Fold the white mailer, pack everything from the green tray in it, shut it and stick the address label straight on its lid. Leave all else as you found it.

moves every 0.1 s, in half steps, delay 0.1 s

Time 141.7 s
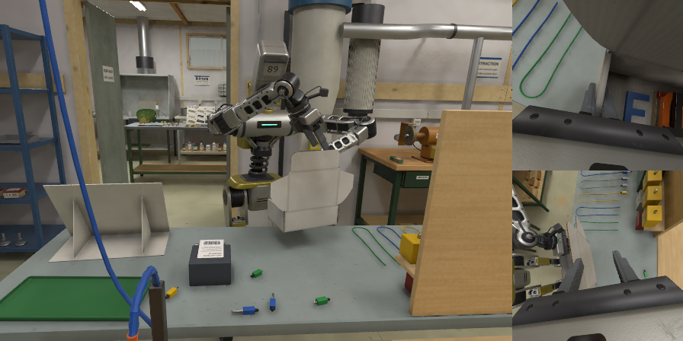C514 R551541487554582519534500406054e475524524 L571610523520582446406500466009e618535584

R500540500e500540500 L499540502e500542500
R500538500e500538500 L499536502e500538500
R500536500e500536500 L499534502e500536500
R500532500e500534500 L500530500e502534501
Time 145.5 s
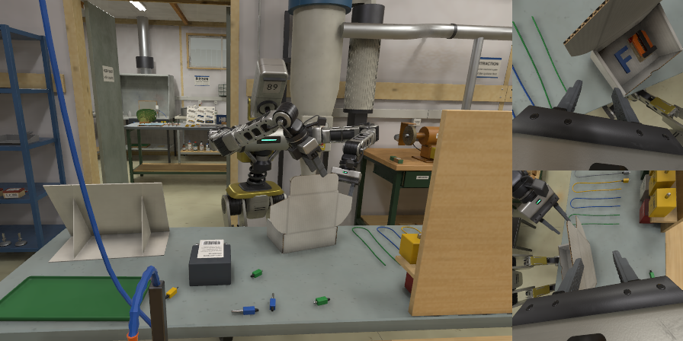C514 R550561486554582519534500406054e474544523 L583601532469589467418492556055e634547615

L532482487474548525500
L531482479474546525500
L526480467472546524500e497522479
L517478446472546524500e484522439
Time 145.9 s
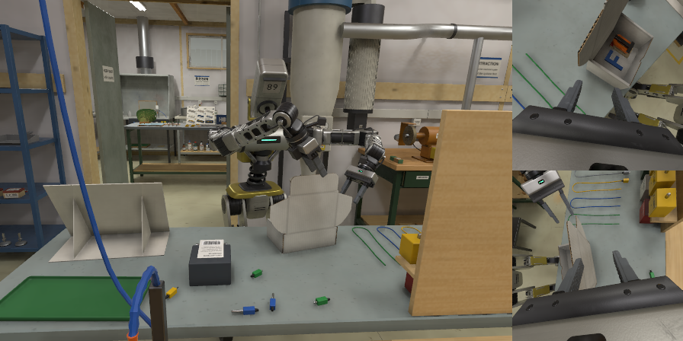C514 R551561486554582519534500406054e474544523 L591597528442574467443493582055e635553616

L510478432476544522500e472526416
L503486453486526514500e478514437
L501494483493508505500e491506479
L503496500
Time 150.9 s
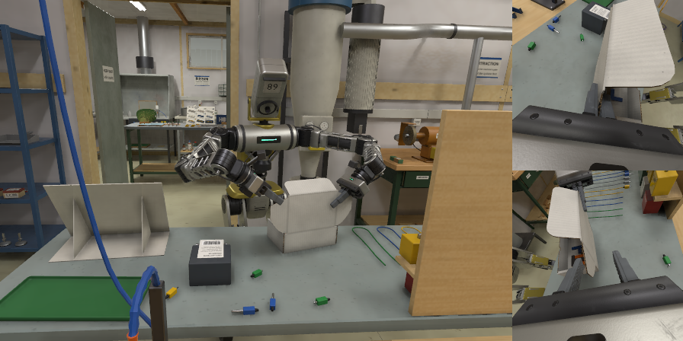C514 R515583481577558527534500406054e439570525 L567596508426562474466500594003e625557593

R481544476503500490500
R495558478502500491500
R506552484502500494500
R517536496502500494500
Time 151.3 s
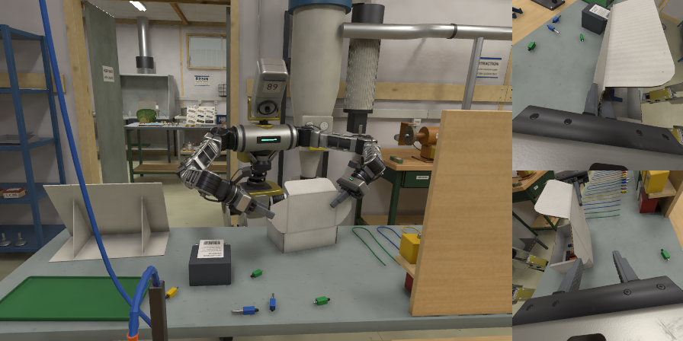C514 R512594475581550530534500406054e441575526 L567596508426562474466500594003e625557593

R538528511503500490500
R553528524504502485500
R534520534503500490500e484532518
R501506543e456522521
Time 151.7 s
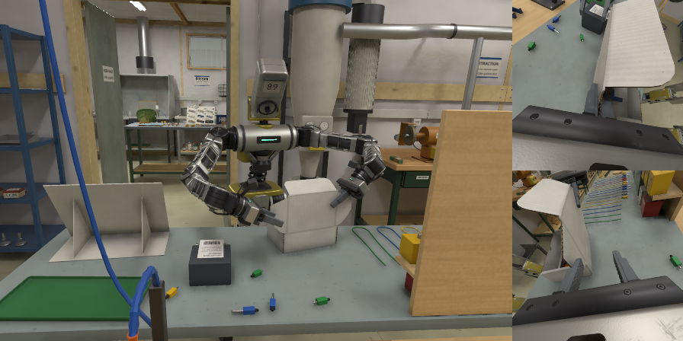C514 R520599480585542531534500406054e442581528 L567596508426562474466500594003e625557593

R490498552e444520526 L499498502
R501498561
R519500561
R536500554
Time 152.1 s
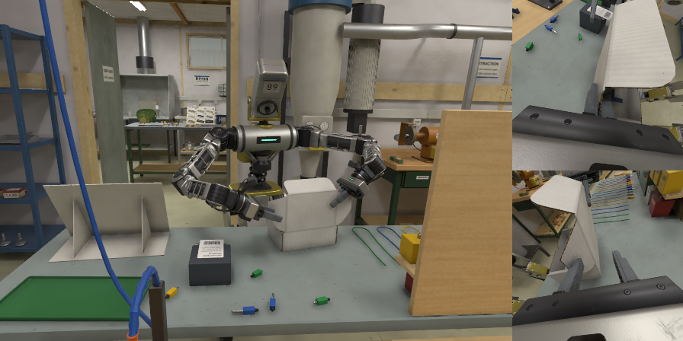C514 R519599490585543530534500406054e434584532 L567596508426562475468500595003e624557592

R546500539
R550500524
R546500513
R542500507
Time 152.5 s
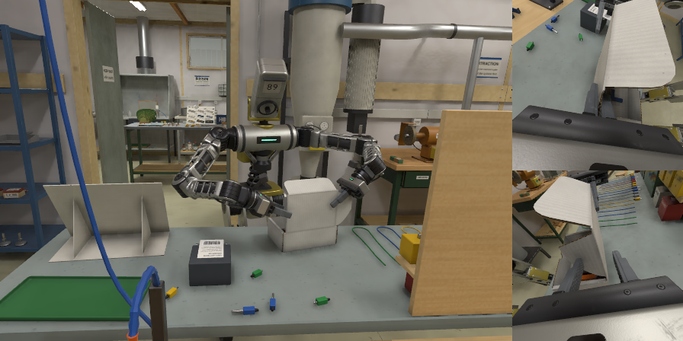C514 R529599497585542531534500406054e434587534 L567596508426562475467500594003e624557593

R540500502
R536500501500502500460
R521500500500502500460
R507500498500500500460
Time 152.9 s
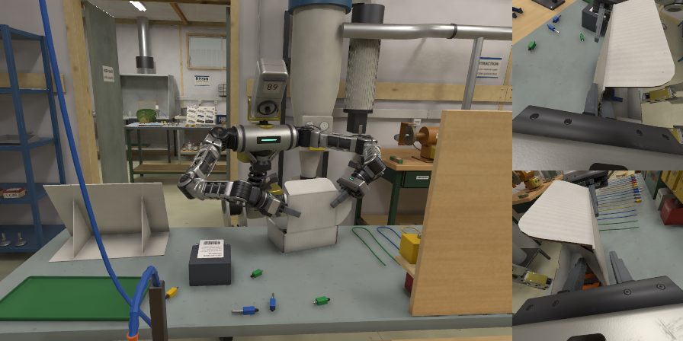C514 R536599498585542531534500406028e439588532 L567596508426562473465500594003e625557593

R501500498500500500492
R500500500500502500493
R500500500500502500493
R498500499500500500493
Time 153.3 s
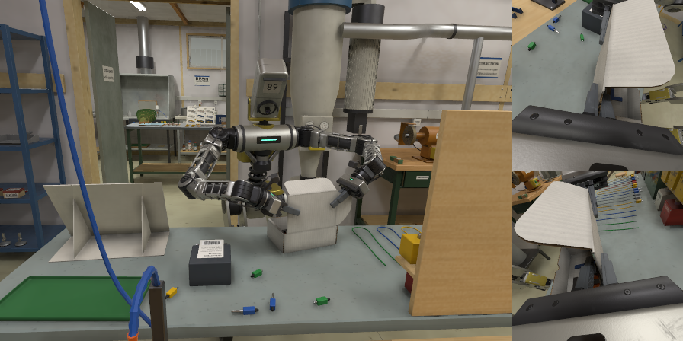C514 R537599498585542531534500406013e440588532 L567596508426562473466500594003e625557593

hold
hold
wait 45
L500500500500500500522
hold
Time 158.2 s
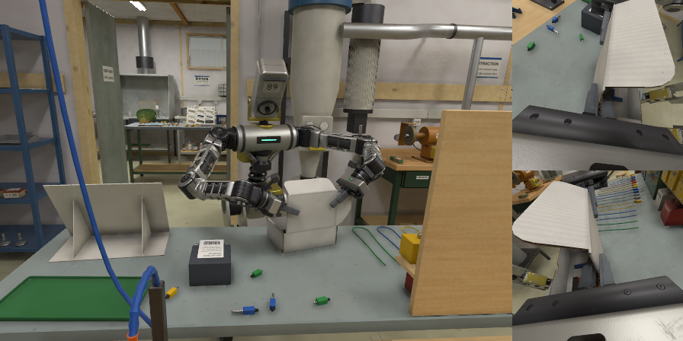C514 R537599498585542531534500406008e440588532 L567596508426562474466500594003e625557593

hold
hold
L522500508499500502529
L558498521498500506500
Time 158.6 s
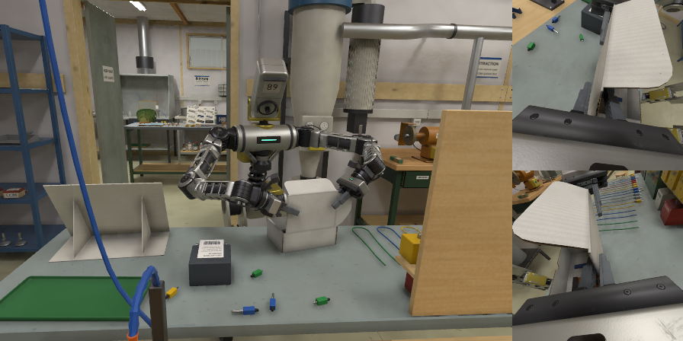C514 R537599498585542531534500406008e440588532 L567596508426562474466500594039e625557594

L588496530497500510500e525508545
L595498533497500510500
L579498528496500507500
L555500518499500504500
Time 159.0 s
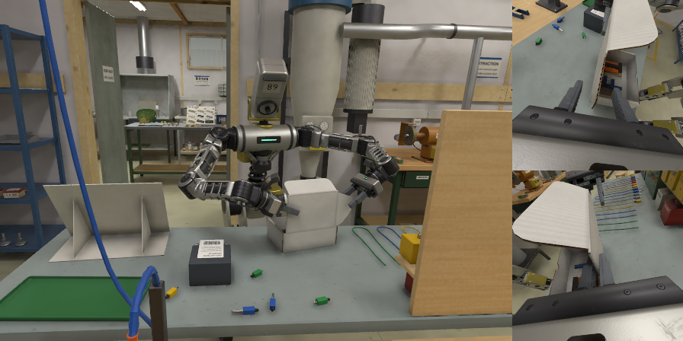C514 R537599498585542531534500406008e440588532 L586596514422557472466500594054e630559603

L535498506499500504500
L520500498
L514500480500500503500
L520500454499500504500
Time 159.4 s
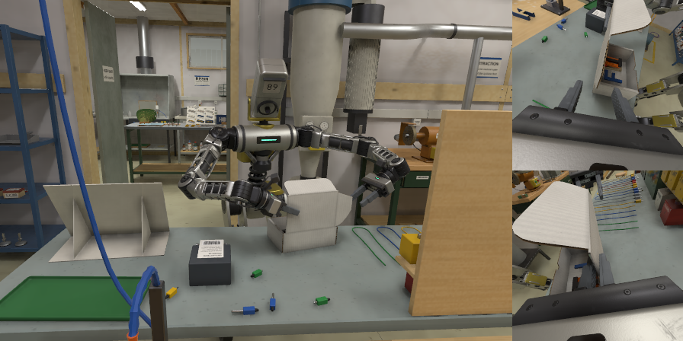C514 R537599498585542531534500406008e440588532 L593595515421554471466500594054e629560602

L520502446498500506500
L510502461498500506500
L501502477499500504500
L496504486499500504500e486512486
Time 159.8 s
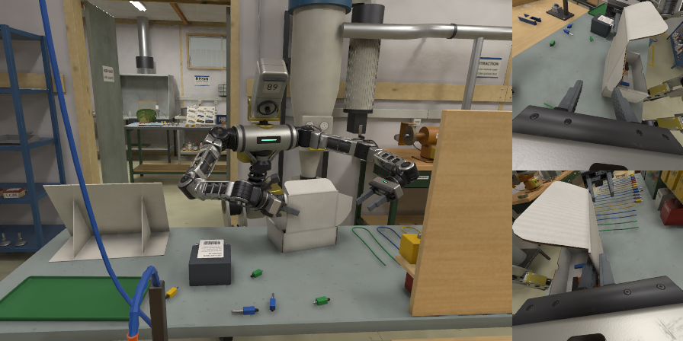C514 R537599498585542531534500406008e440588532 L596596507419551471466500594054e624562593

L480510486498500506500e488524490
L456520484495500512500e487536494
L449520496495500512500
L465510520498498506500
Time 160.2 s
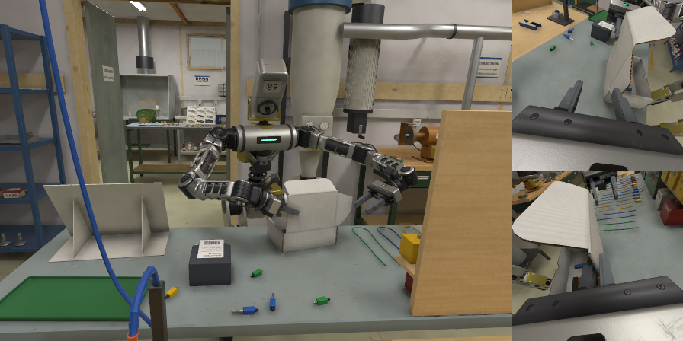C514 R537599498585542531534500406008e440588532 L589599503415544470467500594054e621569591

L476500540
L469500549
L454500542
R501498498498502499495 L441500529
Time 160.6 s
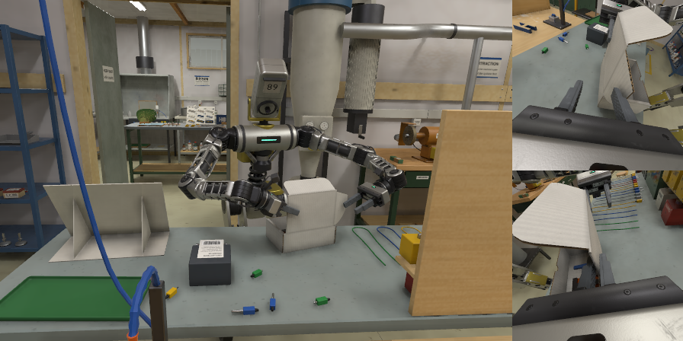C514 R536599498585543532535500406010e440588532 L583599511415543469465500594053e627570601

R504498498498502499495 L437500509e502500504
R504500498500504500495 L440500494e493500486
L449500483e488500477
L459500481e487502476
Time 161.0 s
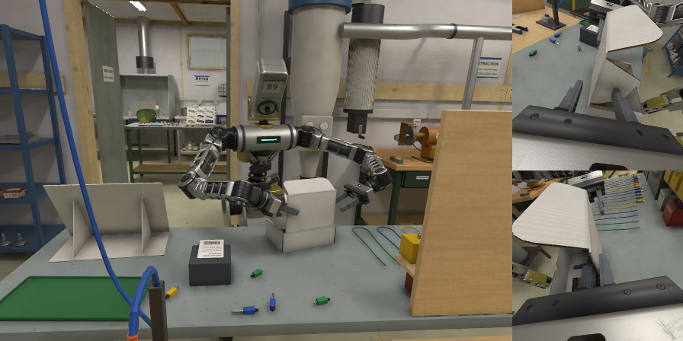C514 R536599498585543532536500407008e440588532 L572599513415543469466500594053e627570602

L466500479e485504474
L468500478e485502474
L476500482e488500480
L489500491e495500490
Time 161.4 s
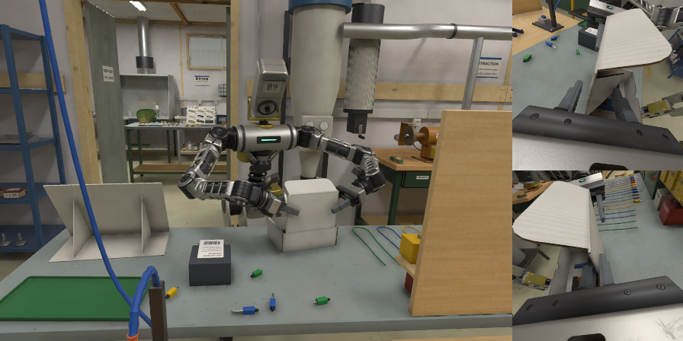C514 R537599498585543530533500406008e440588532 L563599508415543470466500594054e624571595

Le498500496
hold
L501500498500500500460
L501500498500500500460
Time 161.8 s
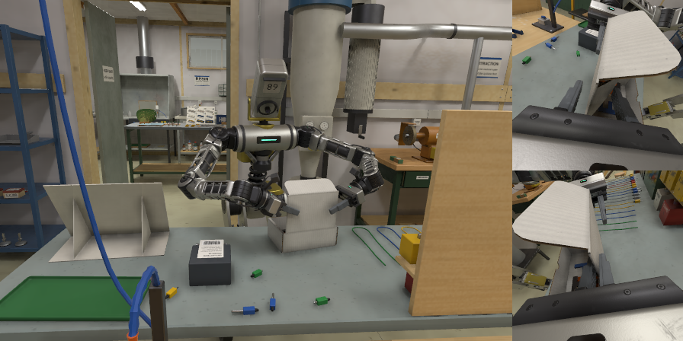C514 R537599498585543530533500406008e440588532 L563599508415543469466500594054e624571595

L500500500500500500460
hold
hold
hold
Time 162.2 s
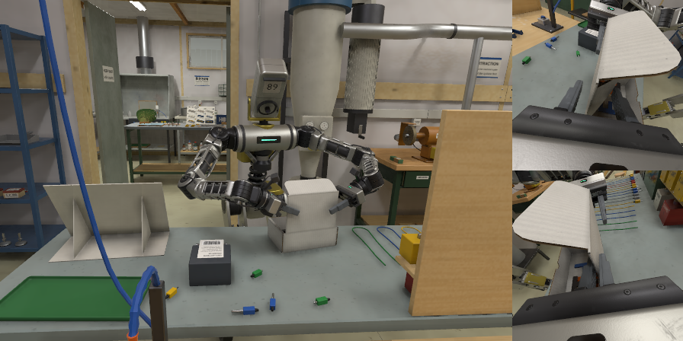C514 R537599498585543530533500406008e440588532 L563599508415543470466500594026e624571595

L500500500500500500484
hold
L500500500500500500497
hold
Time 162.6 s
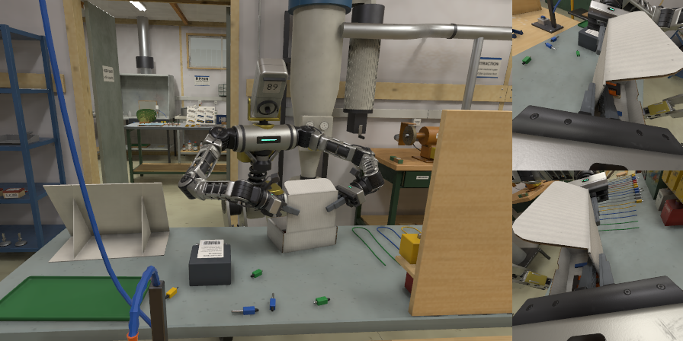C514 R537599498585543531535500406008e440588532 L563599508415543470467500594009e623571595

L500500500500498500495
hold
hold
L500500500500498500515
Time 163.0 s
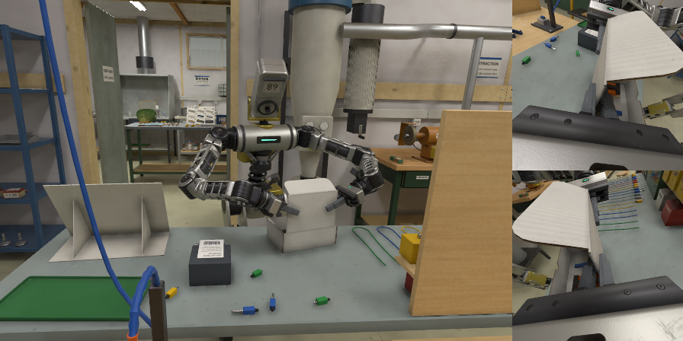C514 R537599498585543531535500406008e440588532 L563599508415543470467500594008e623571595

hold
L498500499500498500490
hold
L501500498
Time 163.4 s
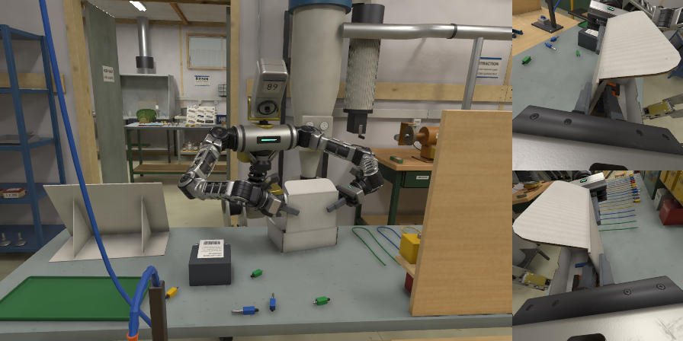C514 R536599498585543531534500406008e440588532 L563599507415543469466500594011e624571595

L500500500
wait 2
L499500502500500500540
L499500502500500500540
L500500500499500502540
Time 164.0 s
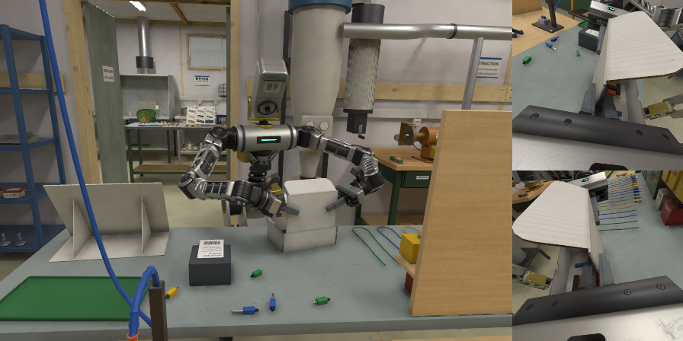C514 R537599498585543531534500406008e440588532 L563599508415543470467500594024e624571595

L501500498499500502540
L498500499500500500540
L498500499500500500532
L500500500
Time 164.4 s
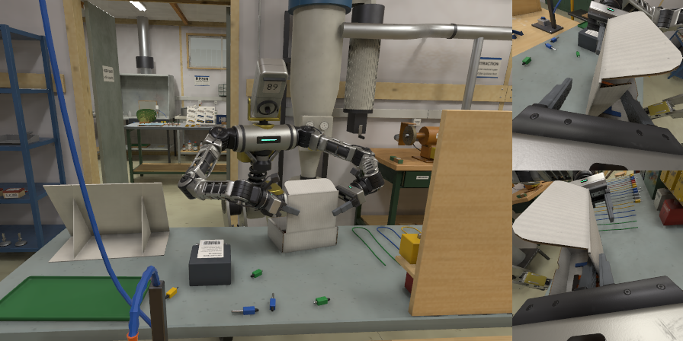C514 R537599498585543530533500406008e440588532 L563599507415542470467500594090e623571595

hold
L498500514
L492498538
L492498546501500498500
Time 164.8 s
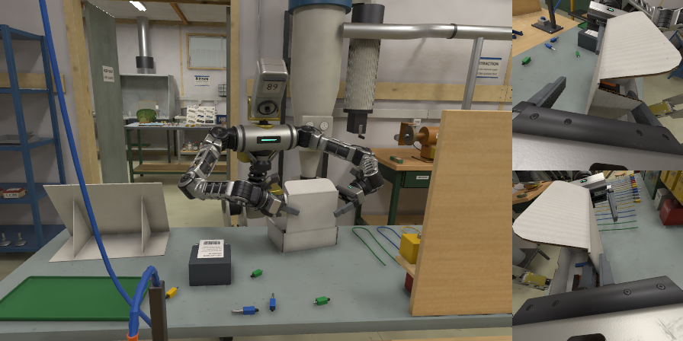C514 R537599498585543530534500406008e440588532 L562599510415542470466500594110e625571598

L500498534501500496500
L517498523504500493500
L540496521506500487500e516472519
L559496526507500480500e519462524
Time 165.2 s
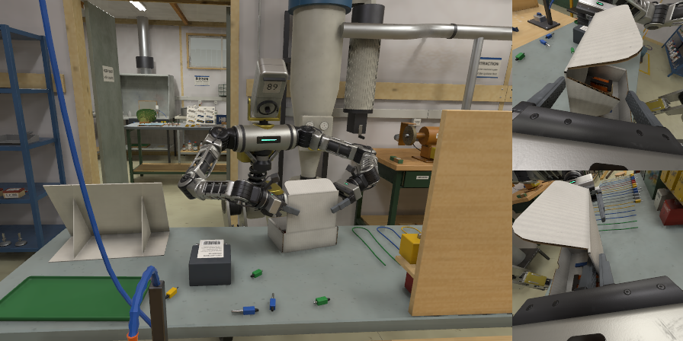C514 R537599498585543530534500406007e440588532 L563599516416545470466500594110e628570602

L569496530508500475500e517462523
L558500528509500474460
L534504521508500478460
L514510520507500480467
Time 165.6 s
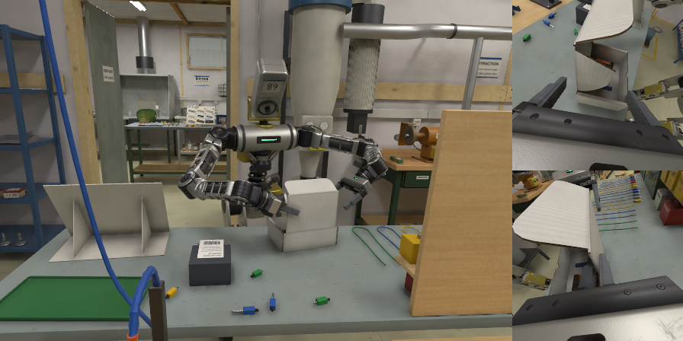C514 R537599498585543530534500406007e440588532 L576598522425561473466500594093e632562608

L504518527509500474500
L493526536514502465500
L487534546516502456500
L488530539514500462500
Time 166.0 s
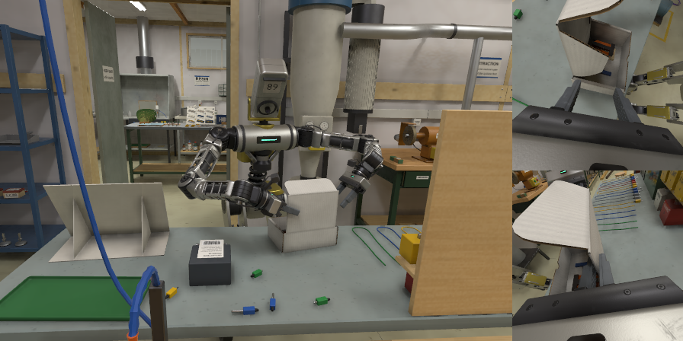C514 R537599498585543530534500406007e440588532 L577602528439576478466500594060e632558609

L496514520507500480500
hold
L500500500500500500500
hold
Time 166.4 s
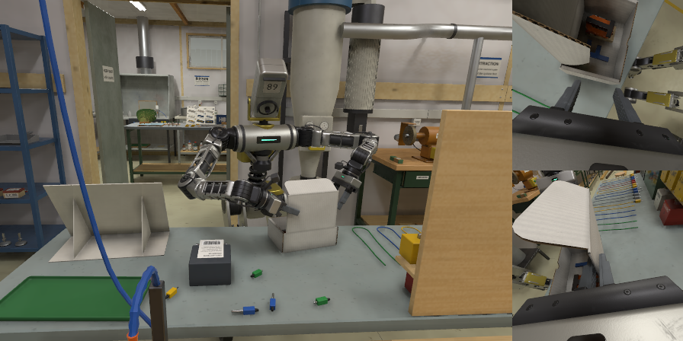C514 R537599498585543530534500406007e440588532 L576606533453587483466500594060e632555608

hold
L478536489500504500500e493506481
Re497496497 L463566479500506500500
L472558484
L491532495
